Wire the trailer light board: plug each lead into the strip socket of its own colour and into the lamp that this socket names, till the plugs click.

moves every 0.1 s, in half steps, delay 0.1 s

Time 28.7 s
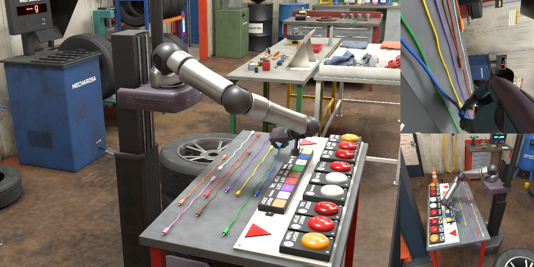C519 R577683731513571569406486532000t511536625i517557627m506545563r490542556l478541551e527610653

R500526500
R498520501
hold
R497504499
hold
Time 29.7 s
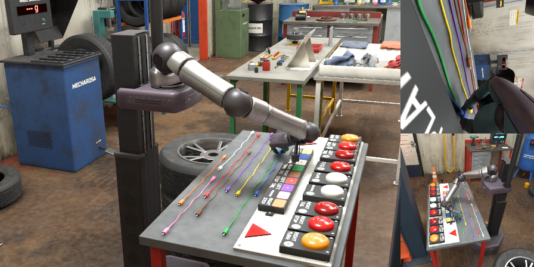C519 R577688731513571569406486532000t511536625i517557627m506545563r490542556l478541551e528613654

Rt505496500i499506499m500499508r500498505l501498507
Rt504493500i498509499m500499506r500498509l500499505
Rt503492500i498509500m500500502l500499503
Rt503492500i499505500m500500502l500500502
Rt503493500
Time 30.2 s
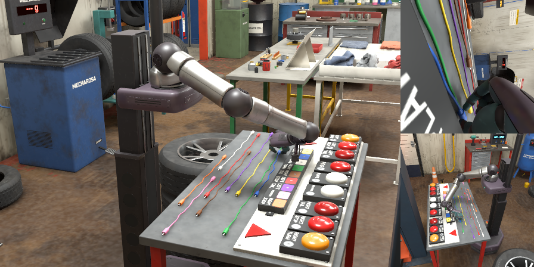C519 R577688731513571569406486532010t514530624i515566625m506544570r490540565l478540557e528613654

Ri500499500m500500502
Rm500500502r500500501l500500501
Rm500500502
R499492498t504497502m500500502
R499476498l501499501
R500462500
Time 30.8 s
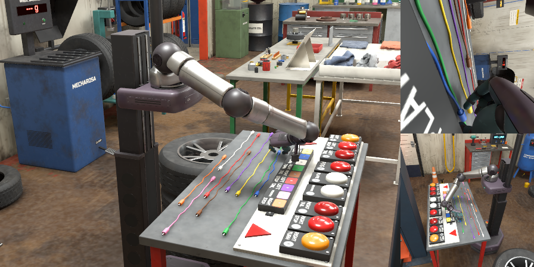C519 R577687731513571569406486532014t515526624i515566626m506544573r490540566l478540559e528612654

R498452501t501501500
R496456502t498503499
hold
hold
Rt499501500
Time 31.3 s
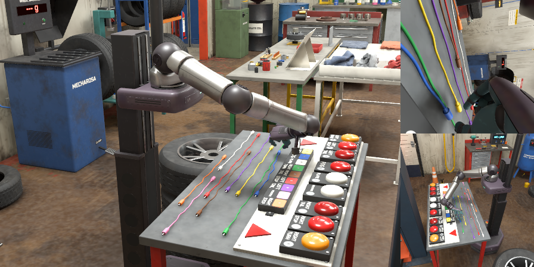C519 R577680731513571569406486532013t516527624i515566626m506544574r490540566l479539560e527608652

hold
hold
R497512499500498500500
R497526499500494500500
R497540499
R497542499
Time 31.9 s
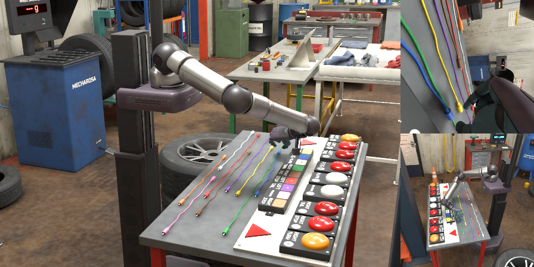C519 R577683731512571569406486530012t515528624i515566626m506544574r490540566l479539560e528610653

R497536499
R497524499
R497514499
hold
hold
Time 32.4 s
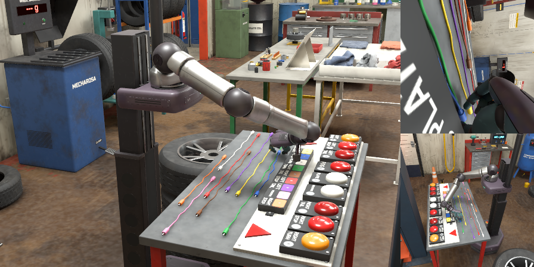C519 R577688731511571569406486530011t513529624i515566626m506544574r490540566l479539560e528613655

Rt503499500
hold
Rt505498501
R498504501t503503501i500495500
R498510501
R498514501t503505500i501494500
Rt504505500i501494500
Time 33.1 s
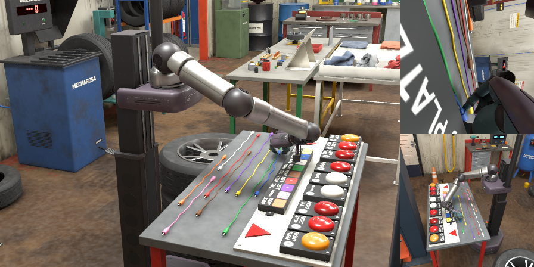C519 R577688731512571569406486530006t510532624i516561626m506544574r490540566l479539560e528613656

Rt505505500i501494500
R497510504498498501500t505505500i501493499
R497510504t505506500i501492499
Rt505506499i501491498r500500499
R497504504t506516495i503481493m500500498r500500497l500500498
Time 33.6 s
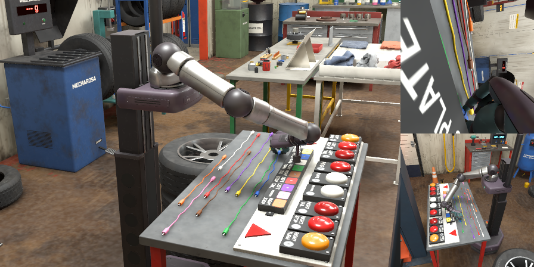C519 R577688731511571570405486529001t510535625i516558627m506544574r490540566l479539560e529613656

R497496504t507526490i505472487m500500497
R499484503t507527489i506470486m500500497r500500497l501500497
R501470502m500500497r500500497l501501497
R500460500m500500497r500500497
R497458499t507520493i504479491m500500497r500500497l500500498
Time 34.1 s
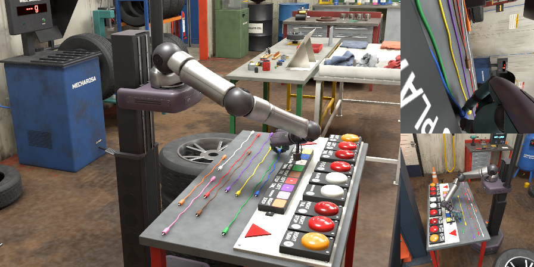C519 R577685731511572569405486529000t510536624i516556626m506544569r490540562l479540556e529611655

R496468500t506513496i502486495m500500497r500500497l500500498
R497480499m500500497l500500498
Rm500500497r500501497l500501498
Rm500500497l500501498
hold
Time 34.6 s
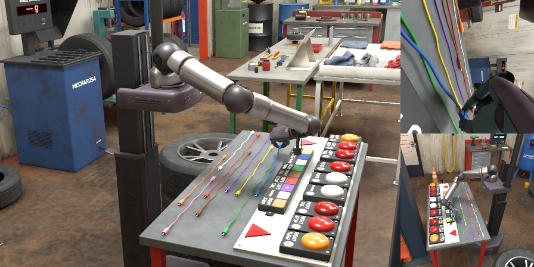C519 R577681731511572569405486529001t512534625i516556626m507544565r491540558l479540552e528609653

Rt503515496m500501498r499501499l500501499
R497498499
R500492496495494496500
R502484490490488489500r500502499
R503478485485480483500
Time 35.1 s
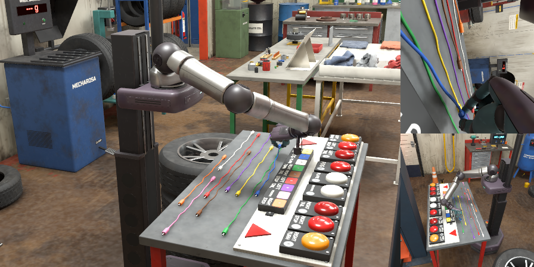C519 R577680731510573568404488527001t511534625i516556626m507545563r490541556l478541551e529607653

R505474479479474477500
R505474475476468474500
R507474470473466473500
R510476466473466473500
R510476461473466473500
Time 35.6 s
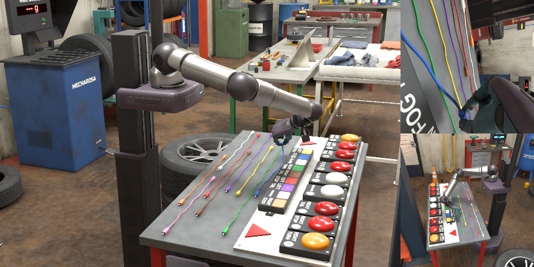C519 R579676725510581558401508507001t511534625i516556626m507545563r490543556l478541551e533596654

R512476458472466472500
R512478453472466472500
R513478451472466472500
R514478448473466473500
R513480446473466473500
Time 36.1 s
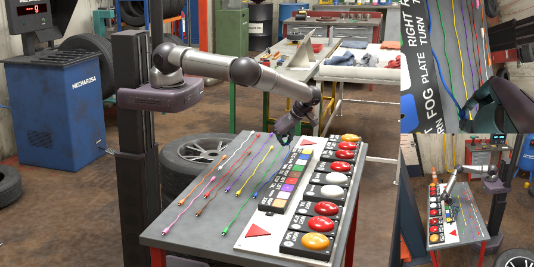C519 R582672716515588545405526481001t511534625i516556626m507545563r490543556l478541551e534583654

R514480444473466473500
R516482443472466472500
R515482441474466471500t502515495
R515484441474466471500
R516484440473466473500
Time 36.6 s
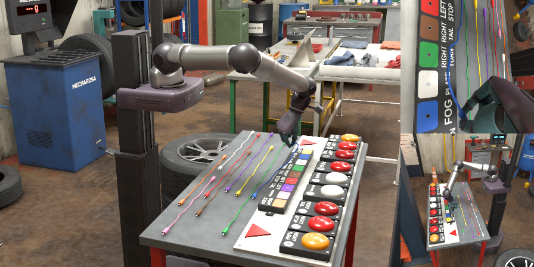C519 R586669704523592533419537454001t510535625i516556626m507545563r490543556l478541551e533572653

R516486440473466473500
R516488440473466473500
R516490440472466472500
R515492441472466472500
R516492443472466472500
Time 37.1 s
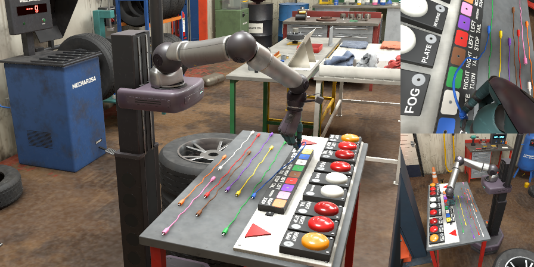C519 R590667691534591522440539430001t510535624i516556626m507545563r490543556l478541551e530563653

R514492444475466472500
R513496446475466472500
R514498448475466472500
R514500452472466472500
R515500454472466472500t505514496i503485495
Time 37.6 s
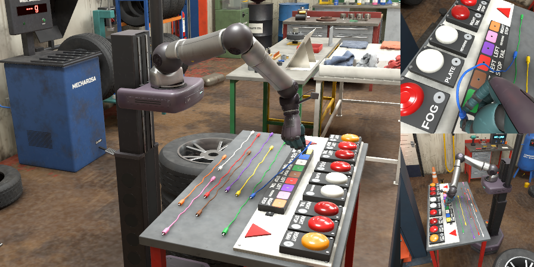C519 R594666680547587515467534412001t510535624i516556626m507545563r490543556l478541551e527557652

R512502458472466472500
R513504460474466471500
R511508465474466471500e494512488
R511510469474466471500e498524487
R511512477473466473500t504515495i501485494e499532485
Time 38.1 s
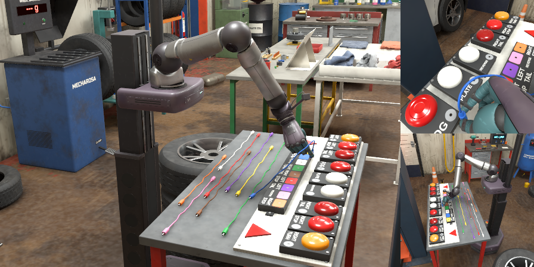C519 R598667672560579512494520402000t510535625i518556626m507545563r490543556l478541551e526557651

R511512481473468473500t504514496i501486495e499534485
R509514487479472477500t505516495i502485494e502536490
R507516492485480483500t506515496i502486495e503530492
R504510495490488489500
hold
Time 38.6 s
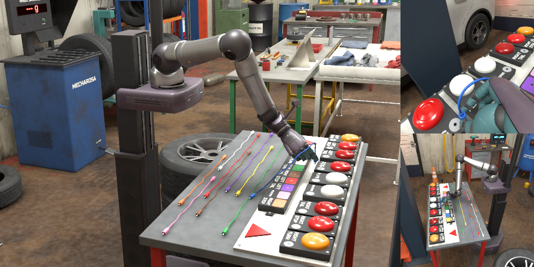C519 R600670669568572513513506401001t511535625i518556626m507545563r490543556l478541551e526563649

hold
hold
hold
R505502502503500501500
R512506505506500504500
R522510507510500506500
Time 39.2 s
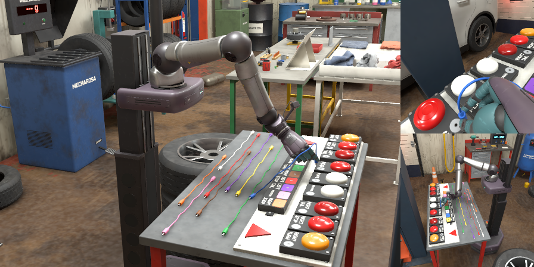C519 R601671669568572514514506401001t511535625i517556626m507545563r490543556l478541551e527564649

R527512509510500506500
R524512508510500506500
R520512508509500504500
R511510503
hold
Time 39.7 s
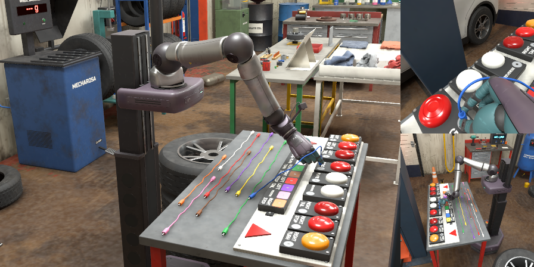C519 R606674671566573519514513402001t511535625i517556626m507545563r490543556l478541551e528565650

R500504500
hold
hold
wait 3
R498500501499500503500
R498506501
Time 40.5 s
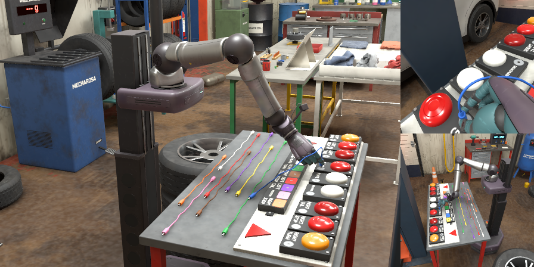C519 R606674671566573519514513402001t511535625i517556626m507545563r490543556l478541551e528566650

R498512501
R496516500495500498500
R496514500490500498500
R496512502490500498500t505516495i502484494
Rt505519494i502481493
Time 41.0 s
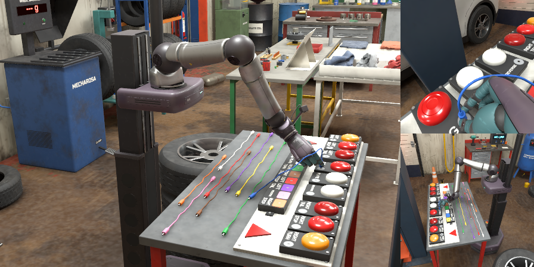C519 R606676671565574516514510401001t512534625i518556626m507545563r490543556l478541551e530568651

R498506501t504522492i502479491
Rt504524491i501476489
Rt505527490i503474488
Rt506529488i505472486
R498504501496500502500t505526490i503475488m500500501r500500501
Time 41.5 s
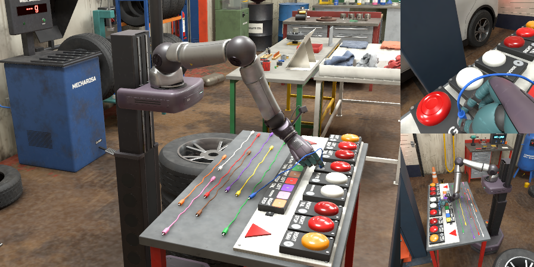C519 R606677671566574515514508401001t512534625i517555626m507545563r490543556l478541551e530568652

R499500503494500505500t504514495i501489495m500500502r500499502l500500502
R498498505488498508500t503499499i499505499m500500506r500498505l500499503
R498496505485498510500t503494499i499511499m500499509r500498508l500498505
R498486505487498509500t503493500i499511499r500499507
R499472503t502494500m500499504
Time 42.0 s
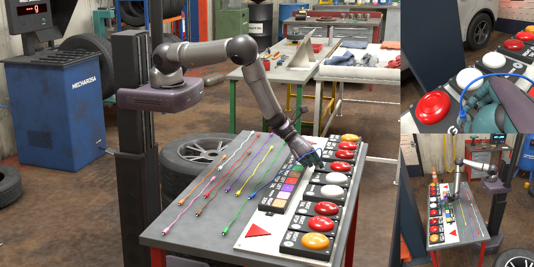C519 R606677672562577511515502401007t515531624i516562625m507544571r490540563l478540556e533567655

R498468501t500498500i499502500m500500502r500500502l501500502
hold
Rl501500502
hold
Rl500500501
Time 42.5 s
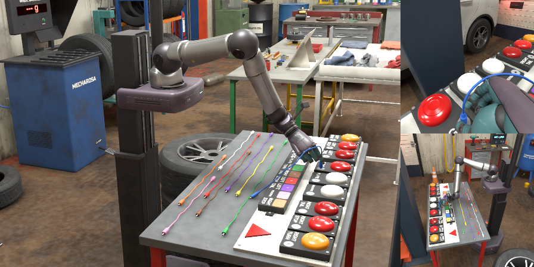C519 R606673672561579509515500401013t515528624i515566625m507544574r490540566l479539559e533563656

hold
R497498499t500504500i500496500
hold
Rt500504500i500496500
R499498498t500503500i501496500
Rt500503500i501496500
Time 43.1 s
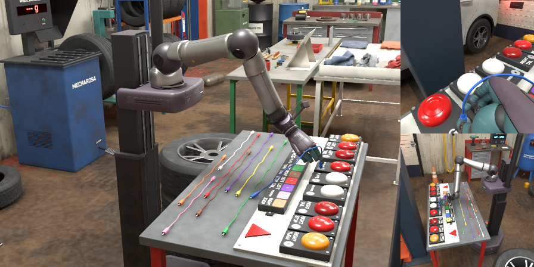C519 R606672672561579509515500401006t515532624i515562625m507544574r490540566l479539559e533563656

Rt500503500i501496500
R497498499t500503500i500496500
Rt500503500i500496500
Rt500503500i500496500
Rt500504500i501496500
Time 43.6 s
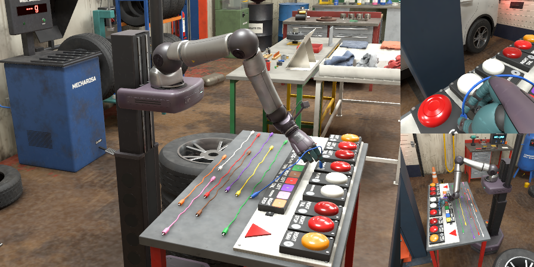C519 R606672671561579509515500401000t515536624i516556626m507544574r490540566l479539559e533563656

Rt500503499i501496499
Rt500508497i501492496m500500498r500500498l500500498
Rt501513495i502487494m500500497r500500497
Rt501513495m500500497l501500497
Ri502487495m500500497r500500497
Rm500500497r500500497l501501498
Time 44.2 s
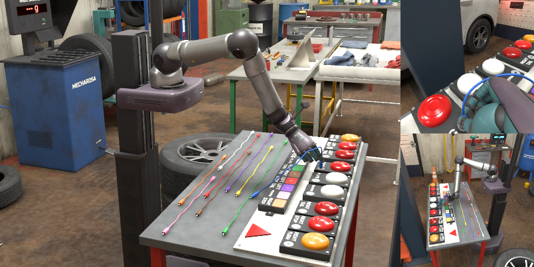C519 R606672671561579509515500401000t515537624i516554625m507544569r490540562l479540556e533563656

Rt501513496m500500497r500500497l500500498
Rm500500497r500500497l500500498
hold
Rm500500497r500501497l500501498
hold
R498500501m500500497l500501498
R496502502497500499500
R496506502m500501498r499501499l500501499
R497510504495500498500
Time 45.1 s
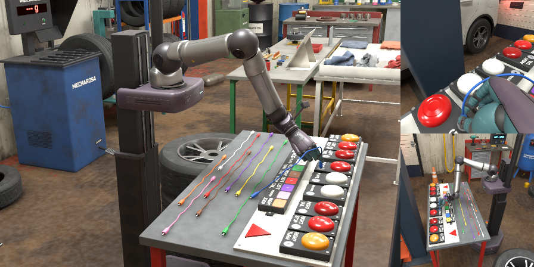C519 R606672672561579509515500401000t515538624i516555625m507544563r490541557l478541551e533563656

R497514504
R497518504495500498500r500502499
R496522502494500501500
R496522502494500501500
hold
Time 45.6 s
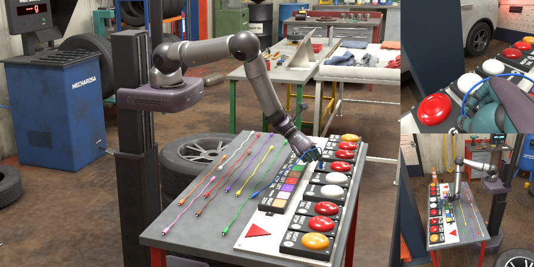C519 R606674672562578506515496401000t517537624i516555625m507545563r490543556l478542551e535565658

hold
hold
R496504502504500503500
R496494500506500504500t499507497i501493497m500500502r500499502l500499501
R496494500511500503500t498498500i500503500m500498506r500499504l500499503
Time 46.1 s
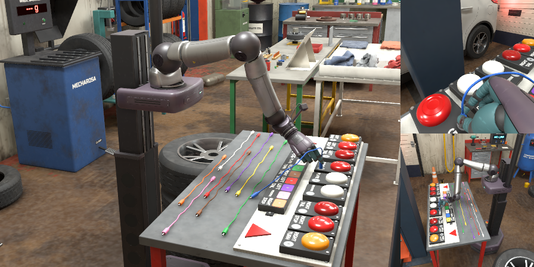C519 R606674672562578505515495401000t517538624i516555625m507545563r490543556l478542551e535565658

R496494500510500502500t498491500i499510500m500497508r500497507l501497506
Rt499490501i499511501m499499508r500498507l501498507
R495492498i499509501r500499505
R482482496i500503500m500500502
R463468494t500499500m500500502r500500502
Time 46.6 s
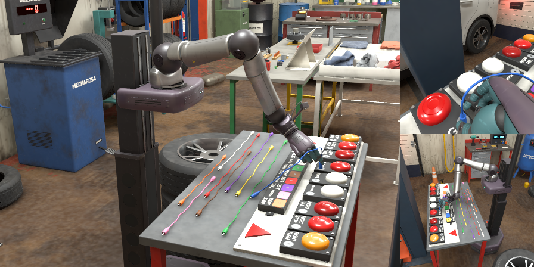C519 R605673672561579509515500401012t515528625i515566626m506543573r490540565l479539559e533563656

R442448492i500499500e464450478
R423432490e451432474
R404426488e439424473
R391430488e435424475
R380440489e435432477
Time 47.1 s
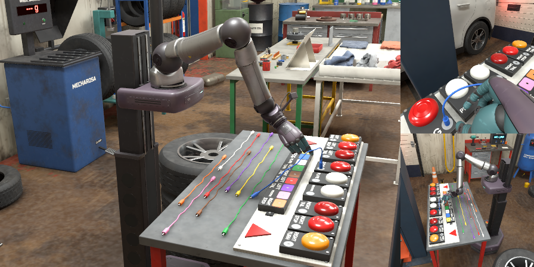C519 R590661670561579509515500401012t515528624i516566626m506543574r490540566l479539559e523550652

R376448491e432440476
R376456491
R379462492
R394468494
R412474495
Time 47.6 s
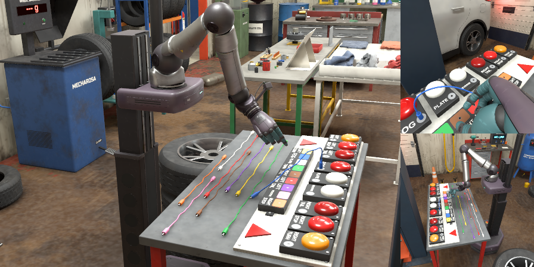C519 R566652668561579509515500401012t515528624i516566626m506543574r490540566l479539559e510539648

R443484498
hold
R489496501
hold
hold
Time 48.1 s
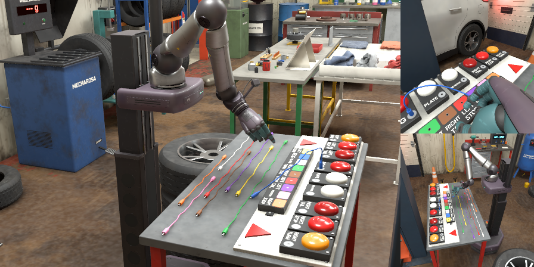C519 R559650668561579509515500401012t515528624i516566626m506543574r490540566l479539559e507537647

hold
R492498493495496507500
R486498485488492513500
R482500478480486522500
R480502474473482527500
R481506472472480532500
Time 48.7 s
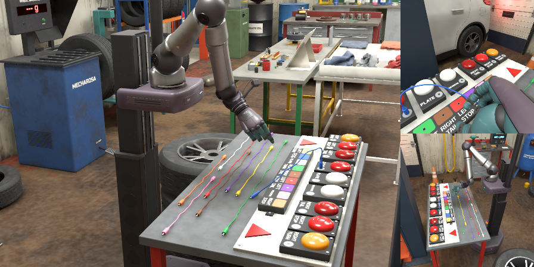C519 R557650665555583506519494402012t515528624i516566626m506543574r490540566l479539559e507533650

R480510470468480534500e515478529
R481514467468480534500e520486526
R480518465468478534500e523494524
R482522464468478534500e530498523
R483524462466478535500e533506521
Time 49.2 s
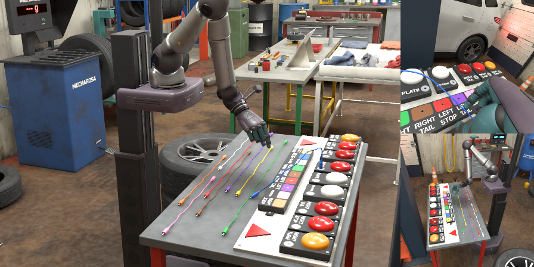C519 R553653658534594493536481409012t515528624i516566626m506543574r490540566l479539559e510530655

R484526463466478535500
R484530463466478535500
R484532463468478534500
R484534463468478534500
R486536464468480534500
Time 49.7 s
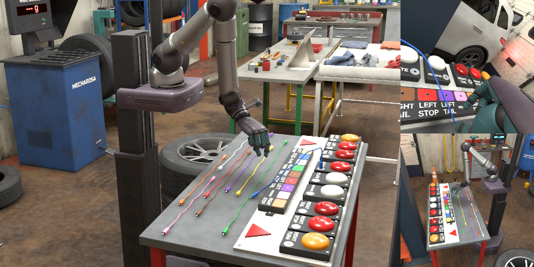C519 R549659650513596475556472422012t515528624i516566626m506543574r490540566l479539559e518534659

R487538466466480535500
R488540468466478535500
R487542471468478534500
R488542472468478534500
R489542474468478534500e551558521
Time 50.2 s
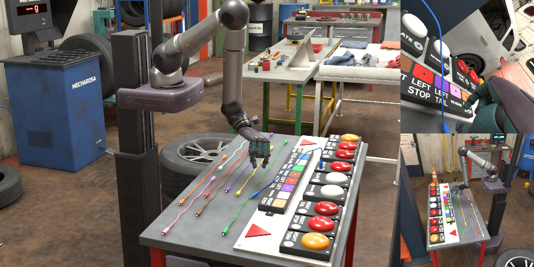C519 R546667643496589455573472438012t515528624i516566626m506543574r490540566l479539559e529543663

R491542478466478535500e550562524
R493542481466478535500
R493542486468478534500
R495540489470480533500
R496536493474482529500
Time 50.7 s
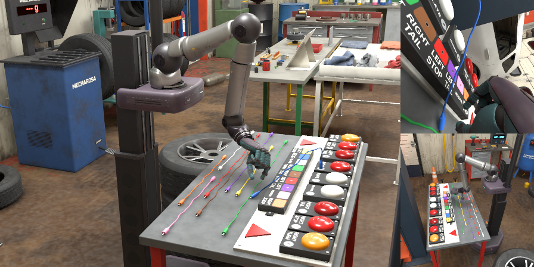C519 R544675638484574435587480456012t515528624i516566626m506543574r490540566l479539559e539555669

R495532496480486522500
R496520497487492514500
R497510499
hold
hold
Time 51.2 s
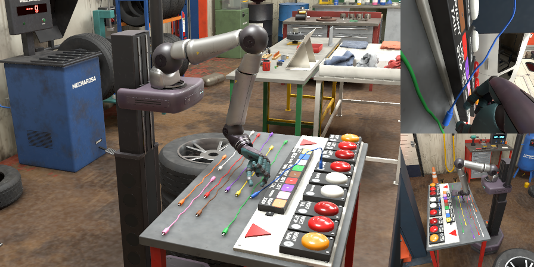C519 R544679636481564425592486464012t515528624i516566626m506543574r490540566l479539559e543562672

hold
R499488498504508495500
R498476496508516494500
R498464492512528489500
R495462491515536486500
R495466487519542484500
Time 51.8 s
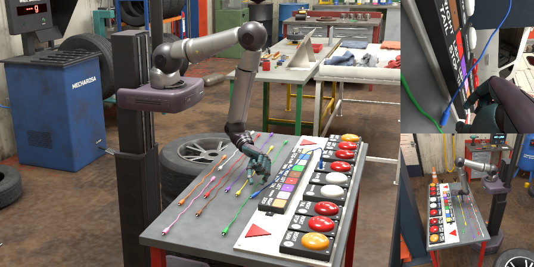C519 R544676636476568430588485455012t515528624i516566626m506543574r490540566l479539559e540555671

R495474485520546483500
R494484483520546483500e462460465
R492496484520546483500
R492508484520546483500
R493518486520544483500
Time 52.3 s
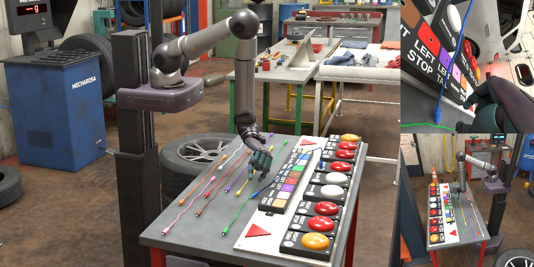C519 R542673634466579450568484428012t515528624i516566626m506543574r490540566l479539559e533548665

R495524489517538485500
R496526493512528489500
R498520496507518492500
hold
hold
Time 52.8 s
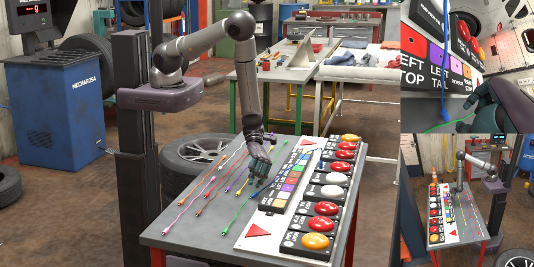C519 R542678632464587465549486414012t515528624i516566626m506543574r490540566l479539559e531549660

hold
hold
R497510499t500503499i500496499
R497522499t500508498i500492498m500500498r500500498l500500499
R498536501t500503499i500497499m500501500r500500499l501500500
R500540500t500506499i500495499m500500498r500500498l500500499
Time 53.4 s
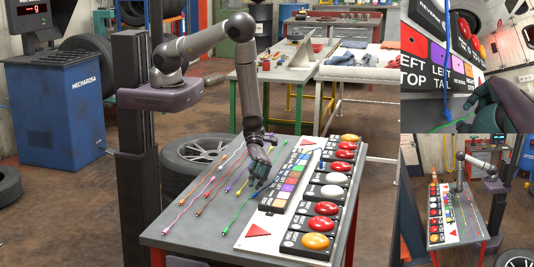C519 R542680632464587466548486414005t515532623i516560624m506543573r490540565l479539559e532552660

R500538500t501509498i502491498m500500497r500500497l501500497
R500532500t501510497i502490497
R498524501t499494502i499507502m500500502r500500502l500500502
R498516501t499490503i498511503m500500502r500500502
Rt499488503i497512503m500500502r500500502
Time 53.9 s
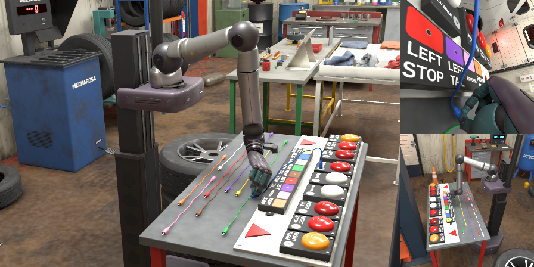C519 R542687633464587466548486414000t515536623i516558624m506543572r490540564l479539558e534558659

Rt500494501i499504500m500500502r500500501
Ri500501500
Ri500499500m500500501r500500501
Rt502494502i500499500
hold
R496506500t502502501i501494500
R496510500t501504500
